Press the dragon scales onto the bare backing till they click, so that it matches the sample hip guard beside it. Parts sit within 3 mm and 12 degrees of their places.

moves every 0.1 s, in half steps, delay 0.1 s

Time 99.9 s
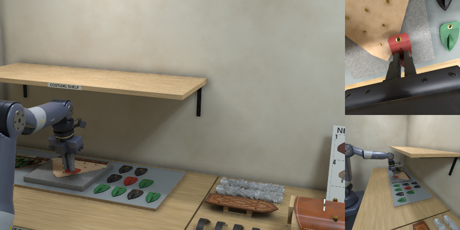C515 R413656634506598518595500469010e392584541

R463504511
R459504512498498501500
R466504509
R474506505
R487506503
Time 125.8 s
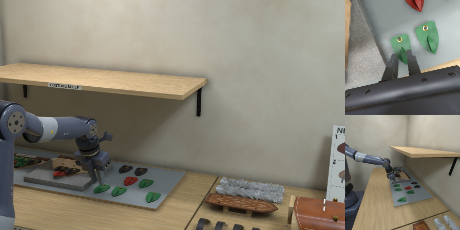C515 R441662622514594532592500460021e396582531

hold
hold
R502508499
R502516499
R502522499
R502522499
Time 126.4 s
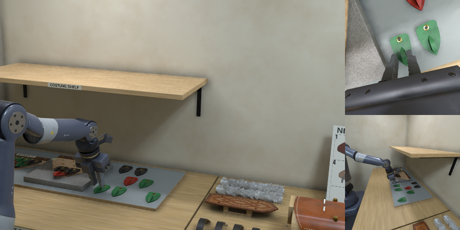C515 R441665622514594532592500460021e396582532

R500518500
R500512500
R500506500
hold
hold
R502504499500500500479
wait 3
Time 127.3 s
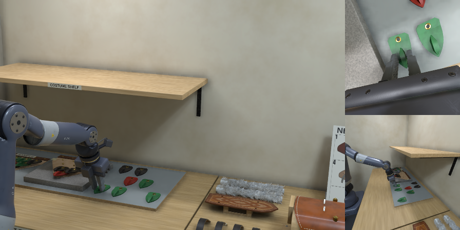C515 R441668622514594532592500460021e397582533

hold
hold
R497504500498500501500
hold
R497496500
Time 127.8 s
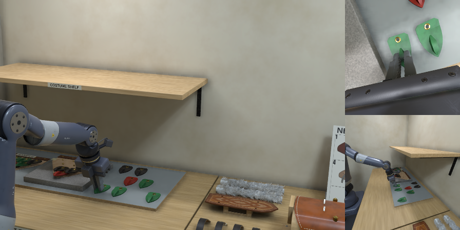C515 R441668622514594531591500460010e397582533

R497482500
R489464509500498500500
R471456525500494497500
R449456548498490497500
R427458573496488498500
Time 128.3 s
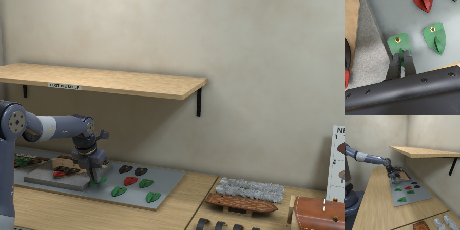C515 R436660626514594531593499462010e396582533

R418468590494488499500
R414476601493490501500
R411486603491494505500
R409496597488498507500
R410506573485500510500
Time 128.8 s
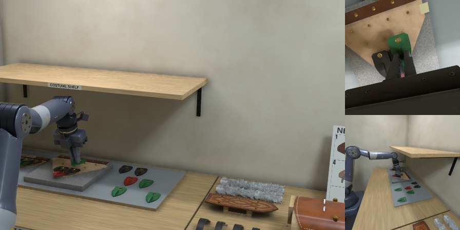C515 R413653652510596524595497470010e394588551

R416510538486502511500
R437508511489500509500
R467506500
R490504497
hold
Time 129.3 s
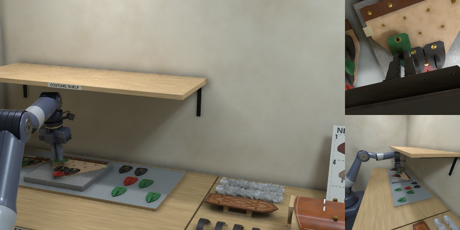C515 R396656659505599514595500470010e389597566

R500500497
hold
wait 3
R503496498
hold
hold
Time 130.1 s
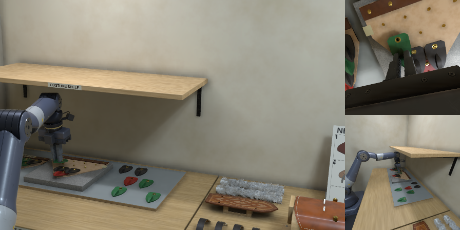C515 R396656659505599514595500470010e389596566

hold
R500502497500502500500
R500506497
R500508497
R500508497
R500506497
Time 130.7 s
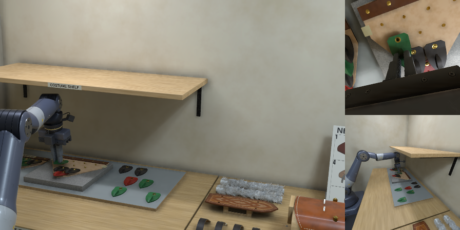C515 R396658659505599514595500469010e389596566

R502506499
R502508499
R500508497
hold
hold
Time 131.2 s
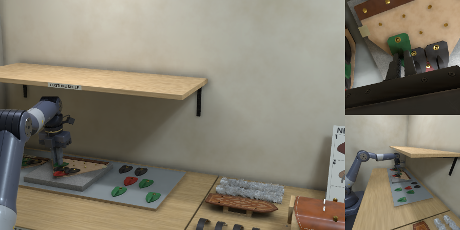C515 R396660659505599515595500469010e389596566

R502500499498500501511
hold
hold
R500498497
R501496502504500499500
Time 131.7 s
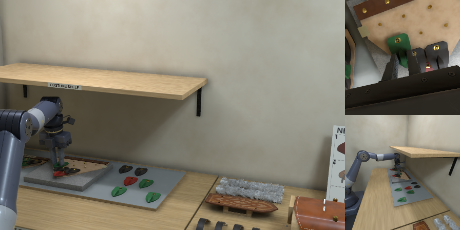C515 R397660659504599514595500469021e390597566

R504490512510500497500
R509490524516500495500
R513496536522500493500
R513502536524500491500
R509504528521500494500
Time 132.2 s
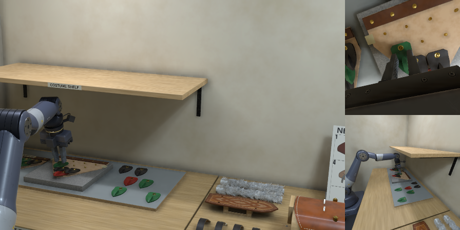C515 R398659664508596525595500469021e389596565

R505506516513498497500
R503512508506500498500
R503518500502500499500
R500520497
R500530497
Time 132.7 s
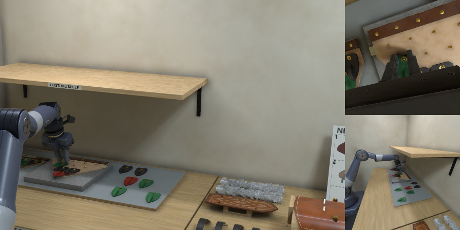C515 R399661669511593536595500470021e389595564

R500540497
R500544497
hold
hold
R502518499
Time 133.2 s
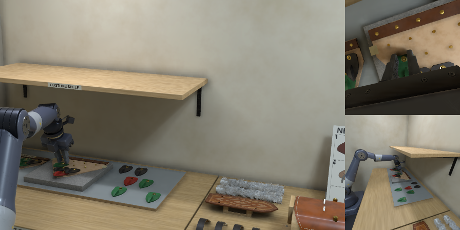C515 R399661669512592538595500470021e389595563

R502494499
R502484499
R506476495
R524476489
R547476478500498500500
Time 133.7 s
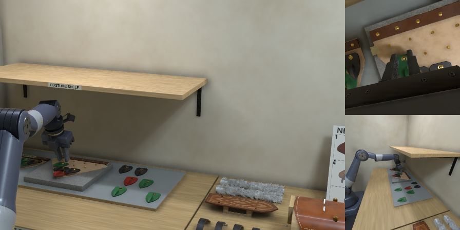C515 R400659669511593535595500470021e389595564

R577480465502496499500
R601486454502496499500
R612492448502496499500
R619494447502496499500
R619500447502498499500
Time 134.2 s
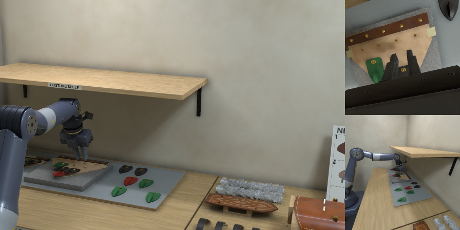C515 R422655659511593536596500473021e397591556

R619508447503498500500
R619512447
R614514448502500499500
R593518457502500499500
R574522465502500499500
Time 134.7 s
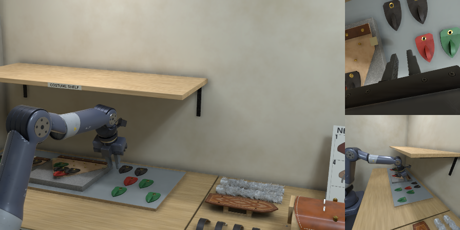C515 R454657646510592538597500475021e407590550

R542522479
R518520491
R503510498
R500502500
hold
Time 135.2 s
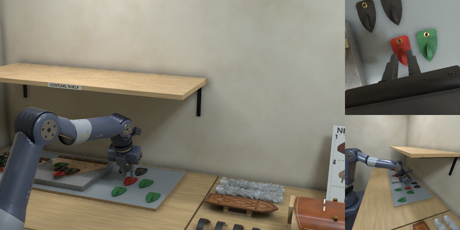C515 R465662641510592539597500475021e412591550

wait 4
R499498498
hold
R499500498
hold
hold
R499506498
R498514497
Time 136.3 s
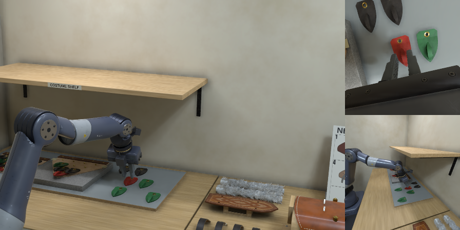C515 R465663641510592539597500475021e412591550

R498520497
R499522498
R500518500
R500512500
hold
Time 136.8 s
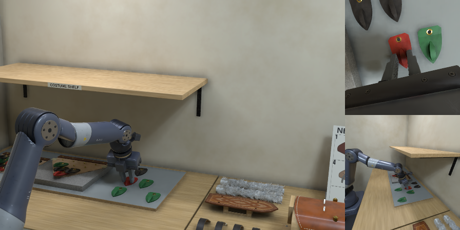C515 R465668641510592539597500475021e412592550

hold
R499504498500500500479
hold
hold
hold
hold
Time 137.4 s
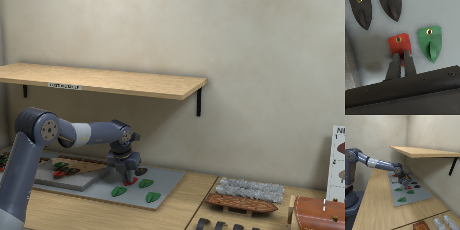C515 R465668641510591539597500475010e412592550

hold
R499498498
R499486498
R485474504
R463466508497498500500
R434464516493498501500
R405464524490500503500
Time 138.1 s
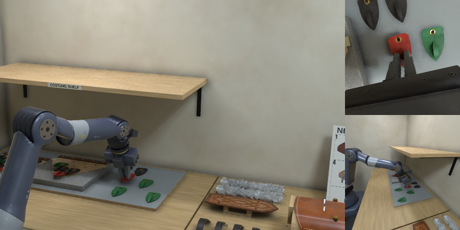C515 R461663642510592538597500475010e410591550

R381468530488502504500
R374472531488502504500
R374478531488504504500
R371486533488504504500
R388494529491504505500
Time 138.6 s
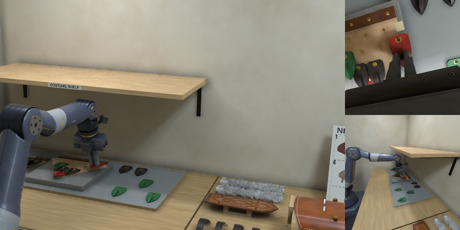C515 R429655650508596528596499473010e399590553

R406498523492506503500
R438504515495504504500
R468508508497502502500
R491508502
R499502498
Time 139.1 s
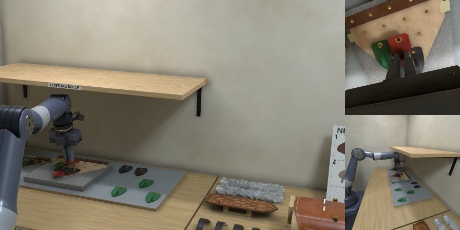C515 R408656655507598521595500470010e393592559

hold
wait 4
R503498498
hold
hold
hold
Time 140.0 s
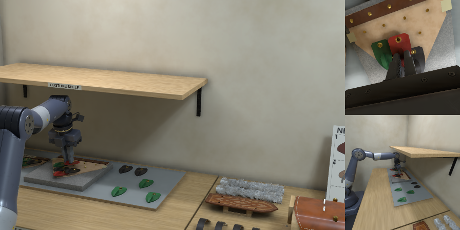C515 R408656655507598521595500470010e393592559

R502502499
R502506499500498500500
R502508499
R500508497
R500508497
R500506497
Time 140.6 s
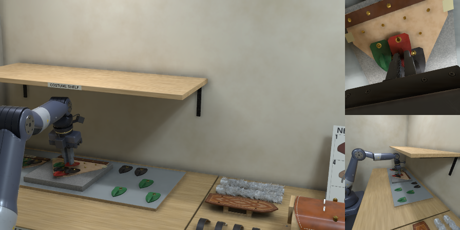C515 R408658655507598521596500470010e393592559

R502506499
R500506500
hold
hold
hold
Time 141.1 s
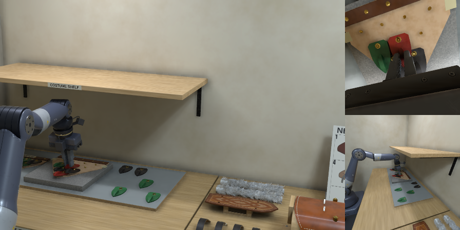C515 R408660655507598521596500470010e393592560

hold
R502500499500500500511
hold
hold
R500498497
R502496503503500500500
